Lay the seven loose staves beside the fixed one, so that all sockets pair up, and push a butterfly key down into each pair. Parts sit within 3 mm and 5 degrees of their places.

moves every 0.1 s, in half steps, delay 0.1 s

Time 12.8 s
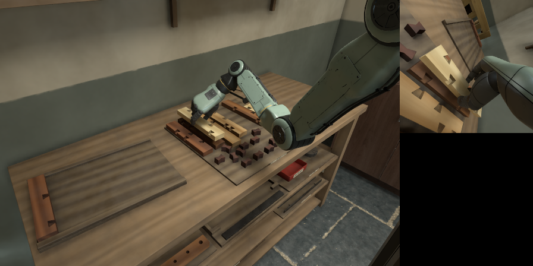C534 R497642480471589535420498439027t519524648i520587650m508554576r486552567e568606406

R408500419
R407500418
R406498419499502503500
R407498420
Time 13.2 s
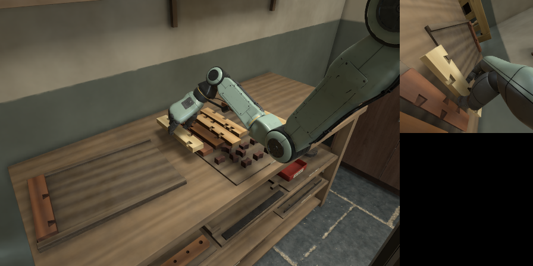C534 R476642462472589535420498440027t519524648i520587650m508554576r486552567e562609397

R407498420
R407498420
R407498420500502500500
R407498420
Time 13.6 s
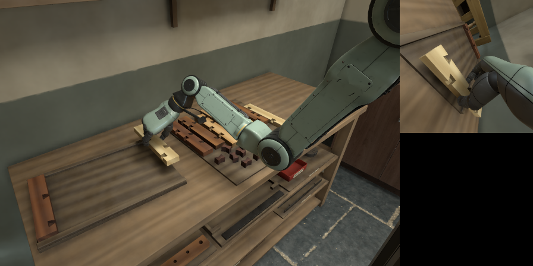C534 R455642444472589535419498441027t519524648i520587650m508554576r486552567e555609390

R407498420
R407498420499500503500
R407498420
R406498419499502503500
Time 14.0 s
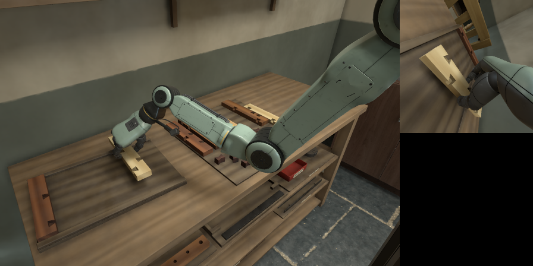C534 R434642426473590535419498442027t519524648i520587650m508554576r486552567e546607385

R404496420
R405498421
R407498420500500500500
R408498422
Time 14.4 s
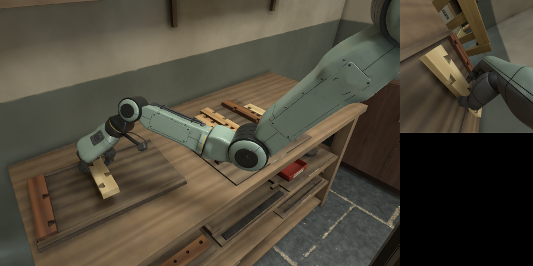C534 R412643408473590536418498443027t519524648i520587650m508554576r486552567e532601381

R414500430501502502500
R445510454
R475516478
R489518493
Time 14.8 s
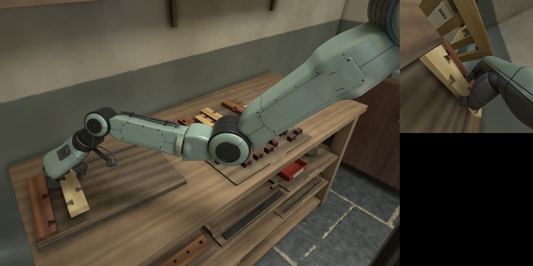C534 R397645394474589536417499444027t519524648i520587650m508554576r486552567e519592376

R492514498
R496510498
R498506497
hold
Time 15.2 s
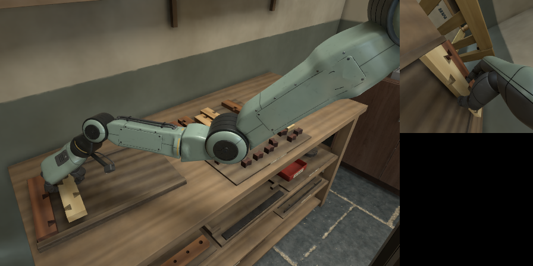C534 R395648393473589536417498444027t519524648i520587650m508554576r486552567e517591375

hold
R501498502
hold
hold
hold
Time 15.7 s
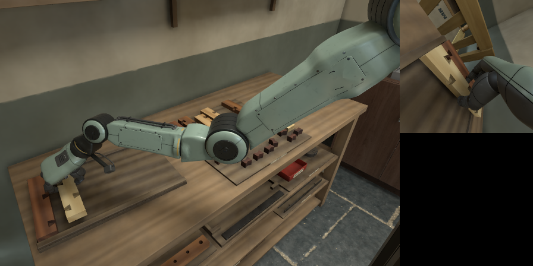C534 R395648393473589536417498444027t519524648i520587650m508554576r486552567e517590375

R497510502504500502500
R492520502508500505500
R494522501
R497516499
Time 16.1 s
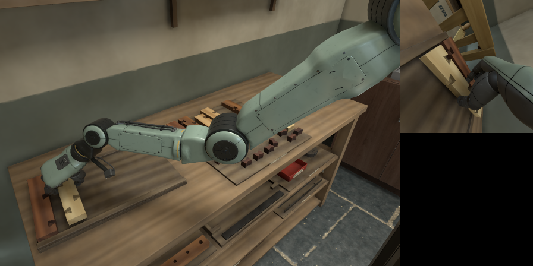C534 R394651393472588539417498444027t519524648i520587650m508554576r486552567e517590375

R501510497
R504504495
R504502495498502501500
R502500496497502499500
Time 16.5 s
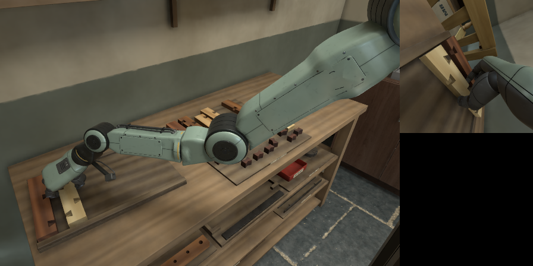C534 R394653393471588539417498444027t519524648i520587650m508554576r486552567e517590375

R502504499496500498500
R500508500495500496500
R499506503
R499504503t501518496i502483496
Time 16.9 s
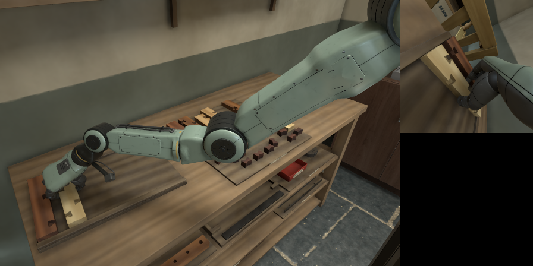C534 R394655393473589537417498444027t519524648i520587650m508554576r486552567e516589375

Rt501506499i501494499
Rt500499500i500501500
hold
Rt500499500i500501500
hold
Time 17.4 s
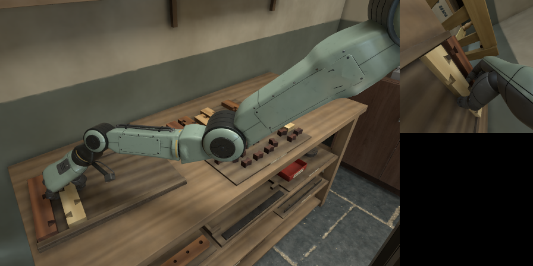C534 R394655393473589537417498444031t519522649i520589650m508554576r486552567e515589375

Rt500498500i500503500
Rt500496500i500504500
hold
Rt500499500i500501500m500499505r500498504
R500500500498498501500m500498508r500499506
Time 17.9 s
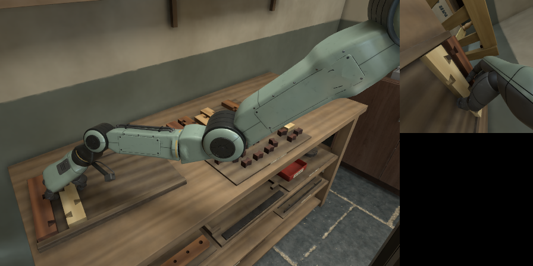C534 R394655393473589537417498444036t519519649i519593650m508554576r486552567e515589375

R503494501492498510500m500499510r500499506
R505490504486500520500m500500507r500499507
R505488504482500525500m500500506
R503488501484500524500m500500504r500498505
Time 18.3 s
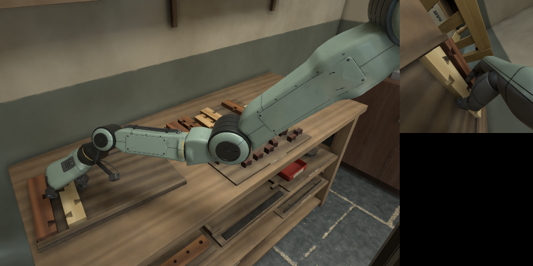C534 R394654393465589530418486444034t519519649i520593650m508552586r486550576e519592376

R495494499490500515500
R486500492r500499502
R482500490
R483500487
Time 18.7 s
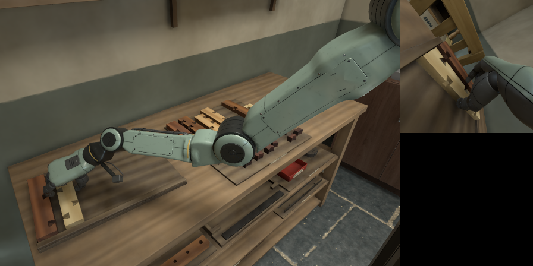C534 R392652392457587524420475445035t519519649i520593650m508552589r486548579e522594377

R484498489
R485498490t501502500
R488498491
R491500493
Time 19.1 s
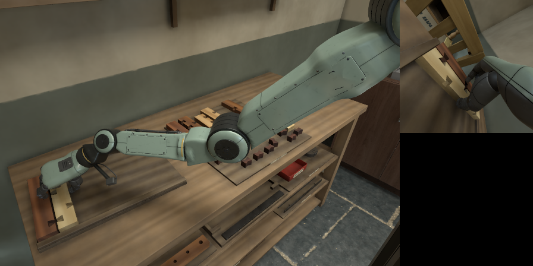C534 R389652389457587524420475446035t519519649i520593650m508552589r486548580e518591377

hold
R499498498
R502490499502500499500
R503480501504500495500t500502500
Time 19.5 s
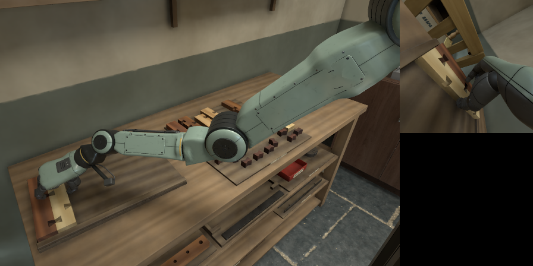C534 R388652389457587524420475445034t520519649i520593650m508552589r486548580e517590377

R500468500509500488500t500502500
R497462499511500484500t500501500
R497472499507502489500t500499500
hold
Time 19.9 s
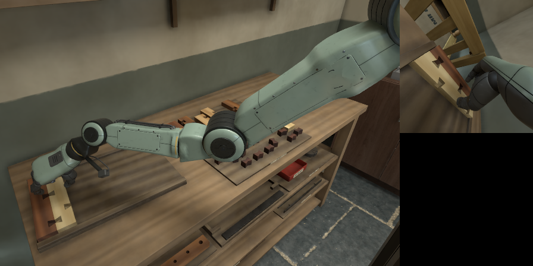C534 R388645389464588530418486444033t520521649i520593650m508552589r486548580e516589375

hold
hold
R514488512499512498500t500502500i500498500
R531478528498526497500t500501500i500499500
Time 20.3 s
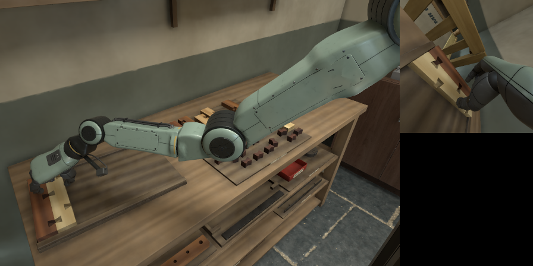C534 R389644389466589531417487446034t520520649i520593650m508552589r486548580e515588375

R548484541498538497500t500507499i501493499m500500499r500500499
R559494553496548498500t500501500i500498500m500500501r500500501
R564500557496552498500t500502500i500498500m500500501r500500501
R564500557498554497500t500509499i500491499m500500498r500500498
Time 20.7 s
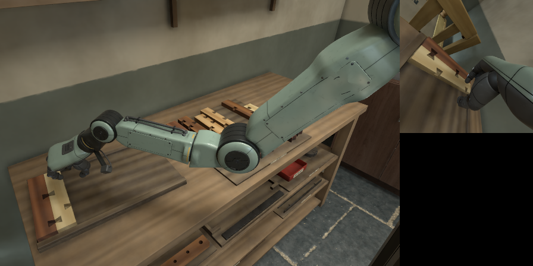C534 R401642400478590537404487475028t520523648i520589650m508552589r486548580e524596373

R562500558498554497500t499500500i500499500m500501500r500500499
R563500560496554498500t500499500r501500500
R565500559496554498500r500500501
R563500560496554498500m500500501r500500501
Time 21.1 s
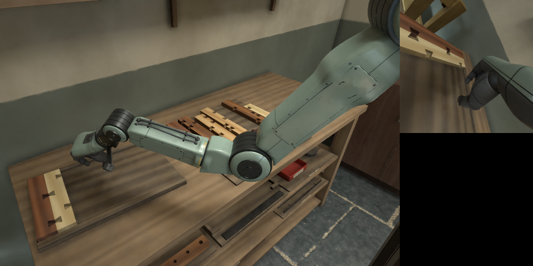C534 R415642413495592539402489515026t519525648i520587650m508553589r487548579e531602372

R564500562495554499500
R564500562495554499500
R564500562496554498500
R564500562497554499500
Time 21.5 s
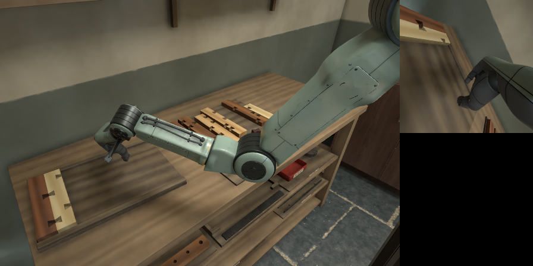C534 R430642426511594533416490554027t520524648i520588650m508553590r487548580e534604373

R564500562496554500500
R567500563496552500500
R567500563496552500500
R566500561497554502500
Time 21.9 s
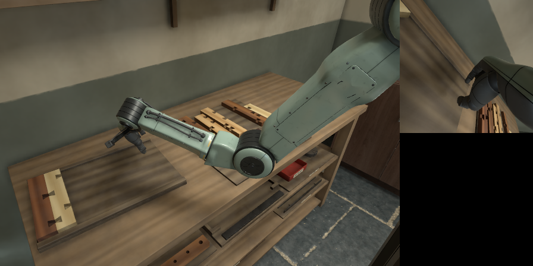C534 R446642439521595523445492583027t520524648i520588650m508553590r487548580e535603377

R565500564497554502500
R567500563497554502500
R567500563497554502500
R568500564499554503500
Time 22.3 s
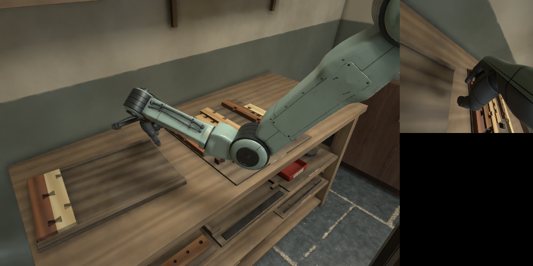C534 R461642452525596510483494598027t520524648i520588650m508553590r487548580e534602382

R570500563499552503500
R569500562499552503500
R569500562499554503500
R569500562499554503500
